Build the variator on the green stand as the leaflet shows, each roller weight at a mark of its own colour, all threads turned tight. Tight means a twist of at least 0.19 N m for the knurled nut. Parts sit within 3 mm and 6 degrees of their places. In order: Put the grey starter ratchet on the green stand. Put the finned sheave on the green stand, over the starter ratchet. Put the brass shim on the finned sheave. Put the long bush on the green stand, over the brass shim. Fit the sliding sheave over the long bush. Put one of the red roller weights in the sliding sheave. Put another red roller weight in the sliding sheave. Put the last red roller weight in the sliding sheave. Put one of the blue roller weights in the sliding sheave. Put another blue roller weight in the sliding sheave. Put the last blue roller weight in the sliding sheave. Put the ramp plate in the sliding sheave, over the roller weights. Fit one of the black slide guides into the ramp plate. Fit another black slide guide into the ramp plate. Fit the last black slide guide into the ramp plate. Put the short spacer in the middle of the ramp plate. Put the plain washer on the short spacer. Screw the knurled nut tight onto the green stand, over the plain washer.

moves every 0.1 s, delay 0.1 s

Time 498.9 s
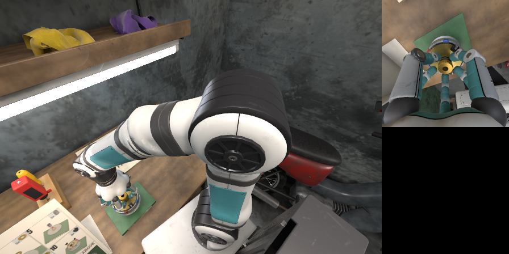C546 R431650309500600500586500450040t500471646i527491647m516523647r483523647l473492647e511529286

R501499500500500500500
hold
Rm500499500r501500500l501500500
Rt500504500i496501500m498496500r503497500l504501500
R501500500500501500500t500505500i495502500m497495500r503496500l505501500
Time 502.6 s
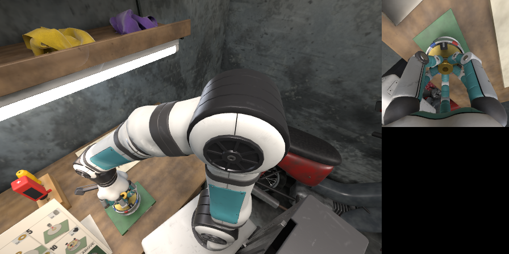C546 R431650309501600500569499573026t500479646i521493646m513517647r487517646l480494646e511529286

R501498500500552501500
R501498500500547501500
R501498500500528500500
hold
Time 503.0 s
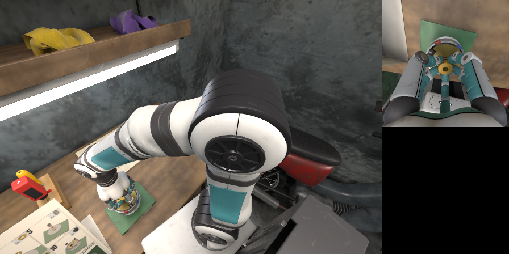C546 R431650309500600500600500504026t500479646i521493646m513517647r487517646l480494646e511529286

R501498500500501500500t500508496i488505493m490488492r509490494l514503493
Rt500506497i490505495m491490494r507492495l512503494
Rt500505498i493503497m494493496r505494497l508502496
Rt500502499i498501499m498498499r501498499l503501499
R501498500500499500500t500500499i500500499m500500499r499500500l499500500
R501499500500498500500t500499500i500500499m500500499
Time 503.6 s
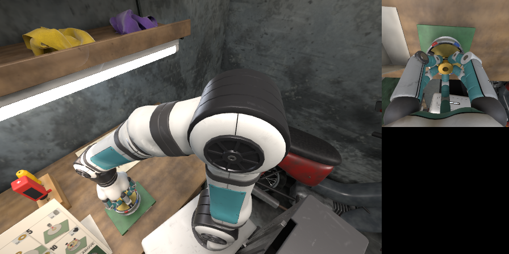C546 R431650309500600500600500496028t500478646i522493647m513518647r487518646l479493647e511529286

R501499500500493500500i500500499r500500499
R501499500500475500500t500499500i501500500m501500500r500501500l499500500
R501499500500458500500t500497500i503499500m502502500r498503500l497499500
R501499500500451500500t500496500i504498500m503503500r498504500l496499500
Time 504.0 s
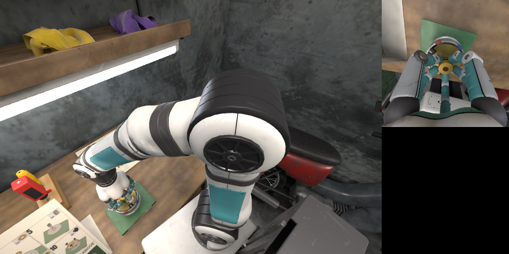C546 R431650309501600500597499524031t500476646i523493646m514519647r486519646l478493647e511529286

R501499500499450500500t500497500m503503500r498503500
R501499501499450500500i502499500m502503500l497499500
R502500501500450500500t500499500r499501500
R502500500500450500500
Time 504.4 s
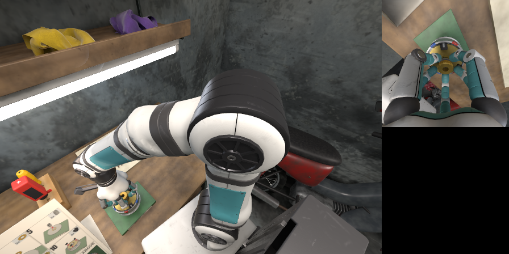C546 R431650309501600500553500585039t500473646i526491646m517523647r484522646l474492647e511529286

R501499500500450500500
R501499500500450500500
R501499500500450500500t500499500
R501499501499450500500
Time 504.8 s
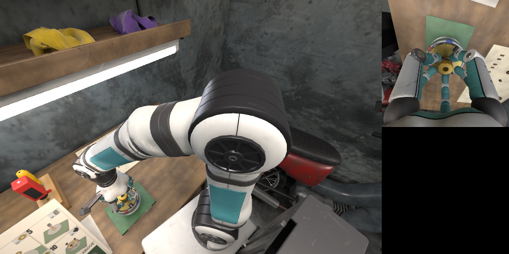C546 R431650309501600501479500598040t500472646i526491646m517523647r484523646l473492647e511529286

R501499501499450500500
R501500500500450500500
R501500500500450500500
R501499500500450500500
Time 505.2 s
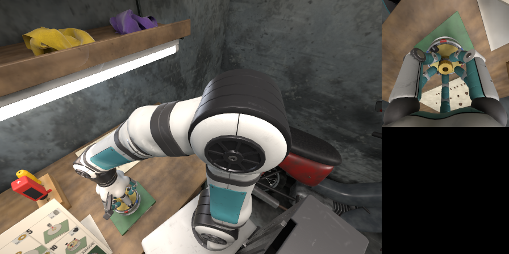C546 R431650309500600500412500547041t500471646i526491646m517523647r483523646l473492647e511529286

R501499500500450500500
R501499500500450500500
R501500501500450500500
R501500501500450500500
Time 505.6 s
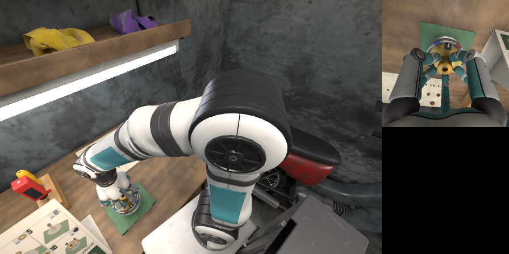C546 R431650309500600500402500482041t500471646i526491646m517523647r483523646l473492647e511529286

R501499500500450500500
R501499500500450500500
R501499500500450500500
R501499500500450500500
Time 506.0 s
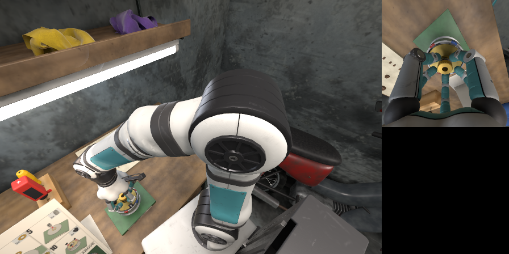C546 R431650309500600500442500418041t500471646i526491646m517523647r483523646l473492647e511529286

R501499500500450500500
R501499501500450500500
R501500501500450500500
R501500500500450500500
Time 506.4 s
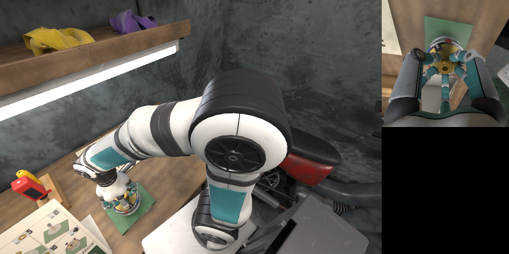C546 R431650309500600500516500401041t500471646i526491646m517523647r483523646l473492647e511529286

R501499500499450500500
R501499500499450500500
R501499500500457501500
R501499500500476501500
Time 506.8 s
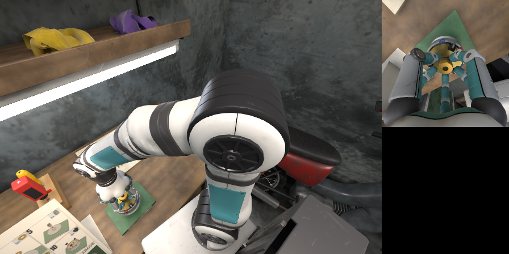C546 R431650309500600500579499439041t500471646i526491646m517523647r483523646l473492647e511529286

R501499501500493500500
R501500501
hold
hold
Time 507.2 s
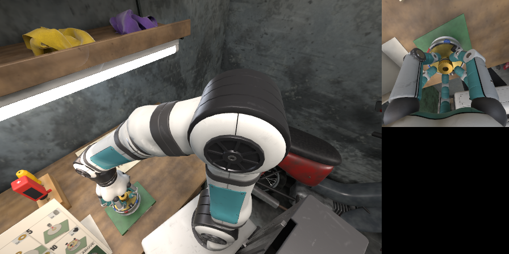C546 R431650309500600500587500450041t500471646i526491646m517523647r483523646l473492647e511529286

Rm499499500l501500500
R501499500500501500500t500503500i497501500m497496500r502497500l504501500
Rt500507500i496501500r503497500l505501500
R501499500500502500500t500509501m497495500r503497501l505501500
Rt500504500i496502500m496495500r503496500l505501500
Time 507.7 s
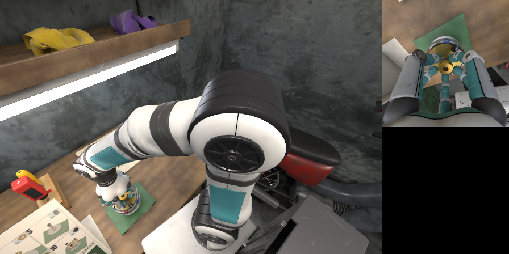C546 R431650309500600500586500449033t500476646i524492646m515520647r485520646l477492647e511529286

R501499500500506500500t500499500i496502501r503496500l505502500
R502500500500523500500t500499499i496502500m499499499r503496500
R501500500500541500500t500507497i495502497m496494496r503495497l505502497
R501500501500549500500t500512495i489504493m492490493r506491494l511503493
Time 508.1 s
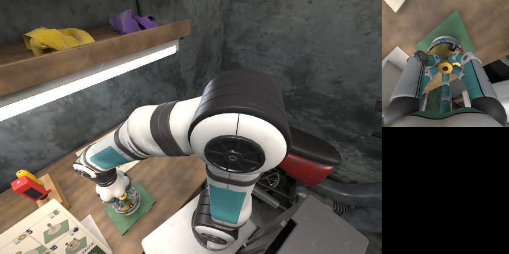C546 R431650309500600500570500429029t500476647i522492648m514518647r488518647l479494648e511529286

R501500501500550500500t500515494i484505491m489486491r508487491l517504490
R501499500500550500500i485505491r508486491
R502499500500550500500
R502499500500550500500r508487492l516503492
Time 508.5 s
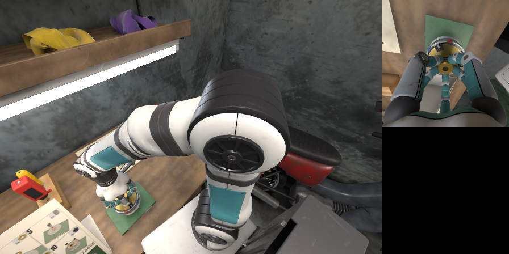C546 R431650309500600500501500400026t500479647i521493646m513517646r488517646l480494646e511529286

R501499500500550500500i486504492
R501499500500550500500
R501499500500550500500
R501499500500550500500
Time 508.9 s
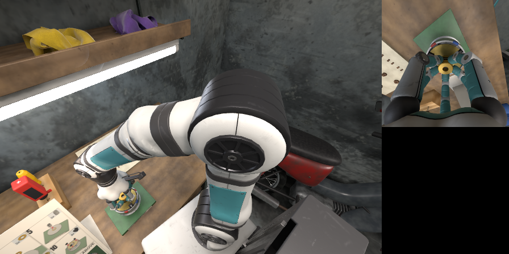C546 R431650309500600500431500428026t500479647i521493646m512517646r488517646l480494646e511529286

R501499499500550500500
R501499499500550500500
R501499500500550501500
R501499500500550501500i486503492m491486492l517502491
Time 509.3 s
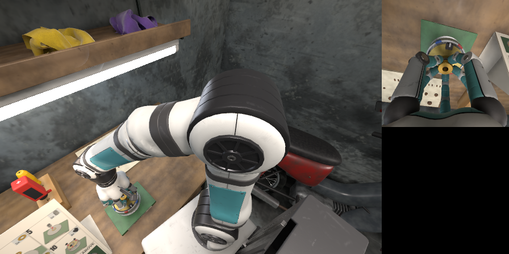C546 R431650309500600501400500496026t500478647i521493646m512517646r488517646l480494646e511529286

R501499500499550500500
R501499500499550500500
R501499499500550500500
R501499499500550501500
